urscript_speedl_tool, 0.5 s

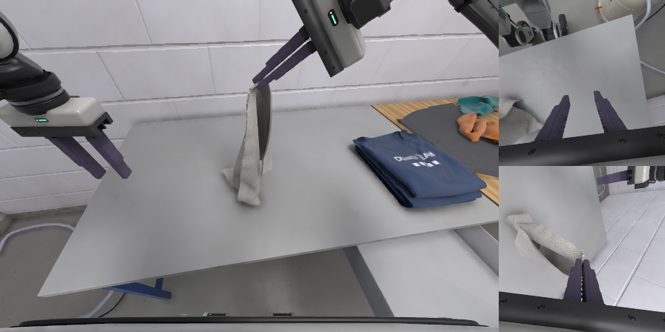R 25 137 360, -63 69 36, -60 -72 34, 3. L -317 293 245, 0 100 0, -100 0 -1, 50. Base. Head 0 48. Camera 1325, 0 74 67, 100 0 0

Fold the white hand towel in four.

speedl(in_tool([-0.009, -0.148, -0.006, 0.11, 0.01, 0.01]), a=5) # right
rq_move(255) # right
speedl(in_tool([0.000, 0.000, 0.000, 0.00, 0.00, 0.00]), a=5) # left
rq_move(156) # left
set_base([0.000, 0.000, 0.000])
set_head([0.00, 0.00])
